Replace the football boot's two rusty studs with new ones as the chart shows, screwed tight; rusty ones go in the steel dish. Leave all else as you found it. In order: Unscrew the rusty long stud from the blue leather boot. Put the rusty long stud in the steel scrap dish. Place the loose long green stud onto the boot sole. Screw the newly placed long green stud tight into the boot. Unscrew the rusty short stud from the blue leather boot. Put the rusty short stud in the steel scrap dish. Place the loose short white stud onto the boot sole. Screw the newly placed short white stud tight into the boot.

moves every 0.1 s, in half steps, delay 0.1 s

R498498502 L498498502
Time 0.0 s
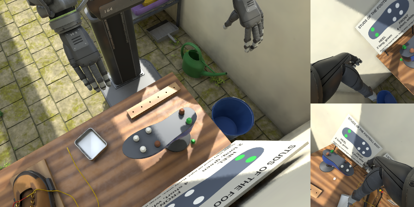C564 R460611330500600500551500414081t513490603i518589604m503589605r489590602l476588586e375565374 L553622363500600500448500586081t513510603i518411604m503410605r489410602l476412586e571593452

B504500500
B515500500
B526500500
B530500501
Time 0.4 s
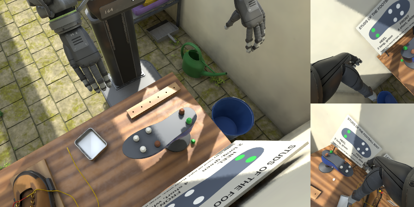C564 R461610327500600500551500414081t513490603i518589604m503589605r489590602l476588586e377565372 L555621361500600500448500586081t513510603i518411604m503410605r489410602l476412586e573593449

B526500501
B514500500
hold
hold
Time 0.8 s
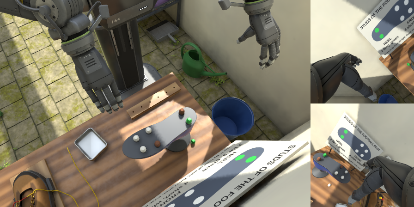C564 R468611316499600501551501414081t513490603i518589604m503589605r489590602l476588586e382565363 L561623350499600501448499586081t513510603i518411604m503410605r489410602l476412586e578593441

hold
hold
hold
L504504496
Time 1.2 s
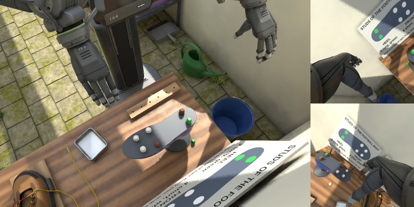C564 R466610319500600500552500414081t513490603i518589604m503589605r489590602l476588586e382565363 L560621352500600500448500586081t513510603i518411604m503410605r489410602l476412586e578593441

hold
hold
R497498506
hold
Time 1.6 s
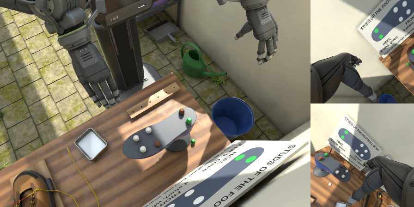C564 R466610319500600500552500414081t513490603i518589604m503589605r489590602l476588586e382565363 L560621353500600500448500586081t513510603i518411604m503410605r489410602l476412586e578593441

hold
hold
hold
Rr500496501
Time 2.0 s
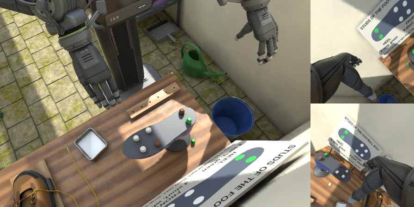C564 R466611318500600500552500414081t513490603i518589604m503589605r489590602l476588586e382565363 L560622352500600500448500586081t513510603i518411604m503410605r489410602l476412586e578593441

Ri501500500m501500500r500476499l501487505
Ri502500500r501449481l504461502
Rm502500500r502450459l506447481
Rr503470456l505459462
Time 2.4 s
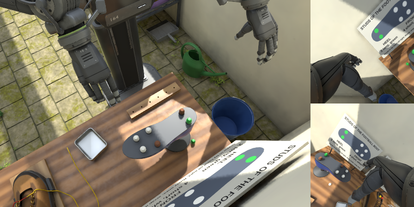C564 R466611319500600500552500414081t513490603i519589604m504589605r488551595l478562591e382565363 L560622352500600500448500586081t513510603i518411604m503410605r489410602l476412586e578593441

Rl503483464
Rl501498482
Rr500500496
R498498502l501500498
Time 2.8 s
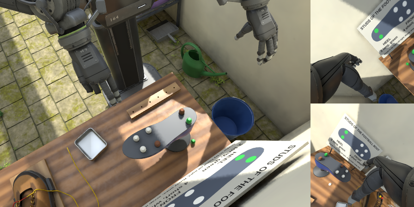C564 R466611319500600500552500414081t513490603i520589604m505589605r491534557l482533553e382565363 L560622352500600500448500586081t513510603i518411604m503410605r489410602l476412586e578593441

R492496497500504498500r500500499
R477494488501508494500
R456490478501516490500l500500499e469514509
R435490466503524486500l500500499e453524516
R414490458504532480500e440534520
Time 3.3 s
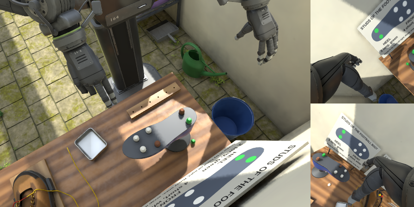C564 R463610317503600501548499412081t513489603i520589604m505589605r492534555l483533551e379566363 L560622352500600500448500586081t513510603i518411604m503410605r489410602l476412586e578593441

R397496453508538475500e428550521
R387508450513542469500e420566521
R385524452517542464500e419584517
R392544456522542460500e423604511
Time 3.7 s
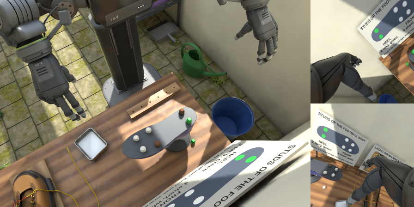C564 R447609309518598503528498404081t513489603i520589604m505589605r492534555l482532551e367574367 L560622352500600500448500586081t513510603i518411604m503410605r489410602l476412586e578593441

R410566464528538457500e432620500
R443586471532532457500e448634485
R484600479536522457500e471644467
R533608489538510458500e495644448
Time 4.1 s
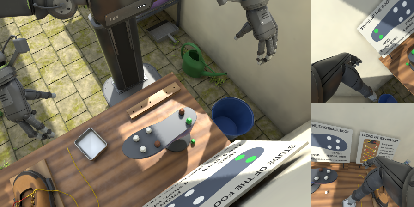C564 R432618302544589511507509401081t513489603i520589604m505589605r492534555l482532551e354595368 L560622352500600500448500586081t513510603i518411604m503410605r489410602l476412586e578593441

R584606500537498464500e527642427
R634594512533486471500e560634406
R673576526526474480500e591606393
R703554544517464488500e620570387
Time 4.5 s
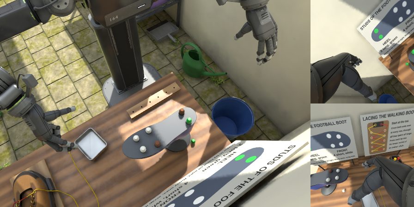C564 R443636301563572528509529405081t513489603i520589604m505589605r492534555l482532551e356619357 L560622352500600500448500586081t513510603i518411604m503410605r489410602l476412586e578593441

R717532565506458499500e642530387
R714516581495456509500e651496398
R701506594484454518500e661456411
R677502596474458524500e658430429
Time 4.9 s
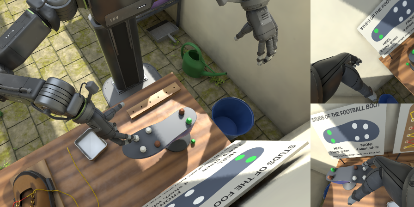C564 R478644310556568547531535412081t513489603i520589604m505589605r492534555l482532551e378627338 L560622352500600500448500586081t513510603i518411604m503410605r489410602l476412586e578593441

R649502591465462531500e654408452
R620504577457468534500e644388475
R590504560451474535500e628384494
R566502540449480535500e612382512
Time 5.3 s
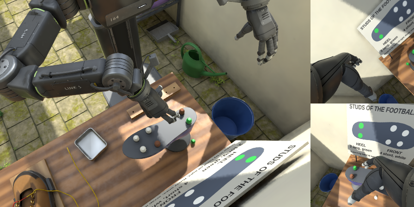C564 R506646325532583545547527416081t513489603i520589604m505589605r492534555l482532551e405613328 L560622352500600500448500586081t513510603i518411604m503410605r489410602l476412586e578593441

R544498520449486531500e597388525
R528496503452492528500e579400533
R515492493458496524500e563416534
R509488487464498519500e549432534
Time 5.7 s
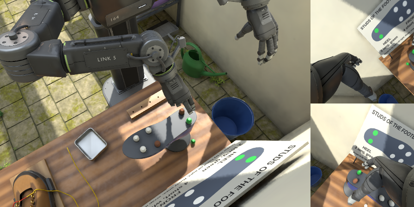C564 R515647329511597520551512415081t513489603i520589604m505589605r492534555l482532551e422594331 L560622352500600500448500586081t513510603i518411604m503410605r489410602l476412586e578593441

R503488488471498515500e537448529
R499492492479498510500e524468520
R498494496e513484511
hold
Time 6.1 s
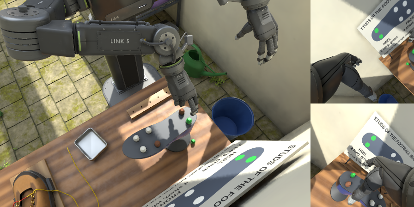C564 R516645326501600502552501415081t513489603i520589604m505589605r492534555l482532551e429584336 L560622352500600500448500586081t513510603i518411604m503410605r489410602l476412586e578593441

R498498500
hold
hold
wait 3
R496498502
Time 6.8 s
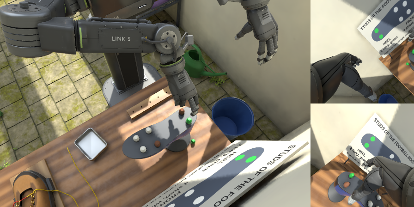C564 R516645326500600500552500415081t513489603i520589604m505589605r492534555l482532551e429583337 L560622352500600500448500586081t513510603i518411604m503410605r489410602l476412586e578593441

hold
hold
R496498502
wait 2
R498504502500512500500t500501500i500497501m500499500
R498508502500524498500t500506501i500491501m500493500
R498514502500532498500t500511501i500486501m500488500
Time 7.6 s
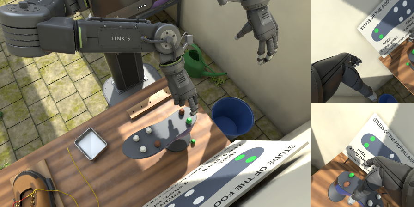C564 R515645326500600500551500414081t513490603i520589604m505589605r492534555l482532551e429583337 L560622352500600500448500586081t513510603i518411604m503410605r489410602l476412586e578593441

R496514502500534500500t500515501i500488500m500488500e534488515
R496516502500534500500t500513500i500489500m500488500e538478523
R496514502498534500500t500512500i500489500m500488500e538478523
R496514502498534500500t500513500i500488500m500488500e540482522
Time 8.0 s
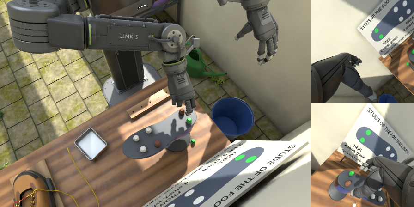C564 R515648326500600500533500406058t513504605i520573605m505576605r492534555l482532551e434581339 L560622352500600500448500586081t513510603i518411604m503410605r489410602l476412586e578593441

R496514500500534500500t500513500i500489500m500488500e540482524
R496516500500534500500t500502500i500499500m500499500e540488522
R496516500500534500500t501511498i500495499m500495499r500500499l500500498
R496514502500534500500t500502500i500497500m500496500r500500501l500500499
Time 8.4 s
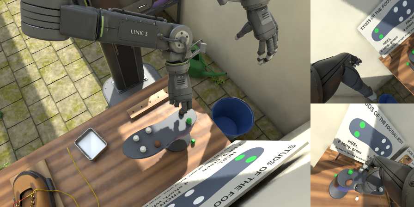C564 R515651326500600500513500401032t513517605i520561606m505563605r492534555l482532551e441578343 L560622352500600500448500586081t513510603i518411604m503410605r489410602l476412586e578593441

R498514502500534500500t500503500r500500501
R498514502500534500500i500499500m500499500r500500501e538502517
R496516502500534500500t501512497i500494498m500495498r500500498l500501499e540496524
R496516502498534500500t500501500i500499500m500498500r500500499l500500501e538498523
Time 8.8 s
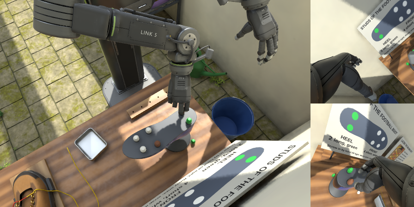C564 R515653326500600500493500400026t513520604i520558605m505559605r492534556l482532550e446579345 L560622352500600500448500586081t513510603i518411604m503410605r489410602l476412586e578593441

R496514502498534500500t500507498i500496499m500496499l501500500
R496514500500534500500t499495501i500503501m500501501r500500501l500500501
R496514500500534500500
R496516500500532500500e533514513
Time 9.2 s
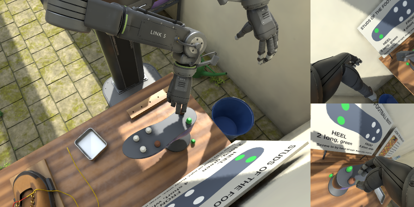C564 R515656327500600500473500404017t513526603i520555605m505556604r492534555l482533550e452579348 L560622352500600500448500586081t513510603i518411604m503410605r489410602l476412586e578593441

R496518502500530500500e534508519
R496524502500522500500e529510513
R496530502
R496534500
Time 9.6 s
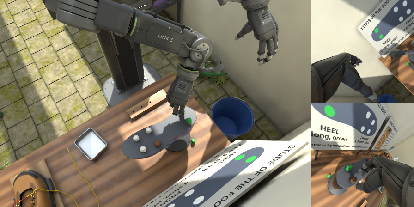C564 R515659327500600500457500410024t512522604i520558605m505558605r492534556l482533550e457581350 L560622352500600500448500586081t513510603i518411604m503410605r489410602l476412586e578593441

R496530500e509526489
R498522500
R498514500
hold
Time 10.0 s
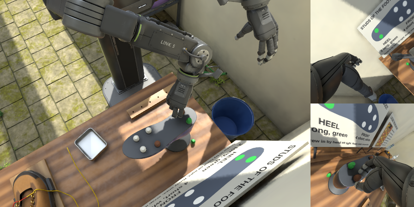C564 R515664327500600500454500411024t512521604i520558605m505558605r492534556l482533550e459584349 L560622352500600500448500586081t513510603i518411604m503410605r489410602l476412586e578593441

hold
hold
R496500500
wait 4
R498500500t500502500i500497500m500498500
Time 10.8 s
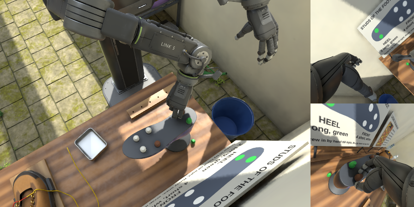C564 R515666327500600500454500411024t512521604i520558605m505558605r492534556l482533550e459585349 L560622352500600500448500586081t513510603i518411604m503410605r489410602l476412586e578593441

Rt500507500i500492500m500495500
Rt500509500i500495500
Rt500503500i500495500m500495500
Rt500498500i500499500m500495500
Rm500495500
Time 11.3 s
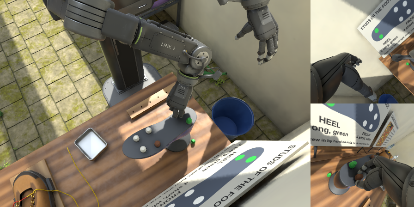C564 R515666326500600500454500411015t512526605i520553606m505553605r492534556l482533550e459585349 L560622352500600500448500586081t513510603i518411604m503410605r489410602l476412586e578593441

Rt501511497i499493498m500497498r500500499l501500499
Rt503523492i498488495m499493495r500500497l501500498
R498498500500498500500t503526490i498486495m499492495
R498498500498484500500t503520493i498489496m500495497l501500498
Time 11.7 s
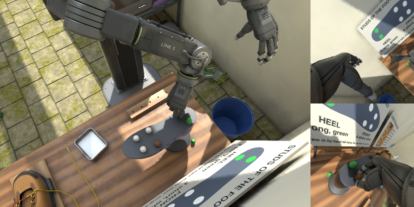C564 R515666326500600500454500411011t512527604i520552606m505548604r492534555l482533549e459585349 L560622352500600500448500586081t513510603i518411604m503410605r489410602l476412586e578593441

R496498498500468500500i498488496m500495498r500500498l501500498
R496498498500458500500t503520492i498487495r500500498
R496498498500454500500t502523490i498485494m500494497r500500498l500500498
R498498498500452500500t502526488i498484494m500493497r500500498l500500498
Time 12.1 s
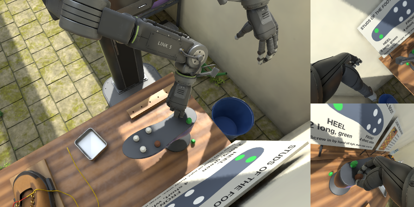C564 R514666326500600500468500405010t513528604i520552606m505547603r492534552l483533547e456584348 L560622352500600500448500586081t513510603i518411604m503410605r489410602l476412586e578593441

R498498498500452500500t501528487i497483493r500500498
R498498498500452498500r500500498l500500498e457506472
R498498498500452498500m500495497r500501498e450520462
R500498498500450498500e448526459
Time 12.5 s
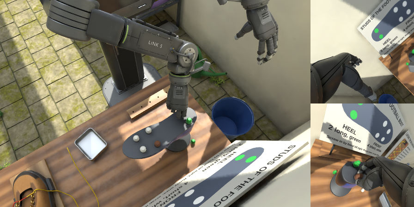C564 R514666326500600500491500400008t514528604i521553606m505546603r492533550l482533545e451582345 L560622352500600500448500586081t513510603i518411604m503410605r489410602l476412586e578593441

R500498496500450500500
R502498498500450500500t507525489i497480492m500497500r500501499l500501499
R502498502500452500500i498484494m499493497
R503498506500452500500t507516492
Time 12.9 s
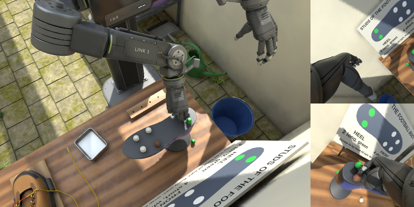C564 R514666325500600500524500403000t508540600i519549605m506547603r492534548l482533544e442585339 L560622352500600500448500586081t513510603i518411604m503410605r489410602l476412586e578593441

R501498510502450498500i499487495m499488494r499501499l500501500
R501498510502450498500t505510496i498488496m500489495
R501498510502450500500t505507497i498489496m500490496e458526478
R503498510500450500500t504504498i498490496m499491496e460528480
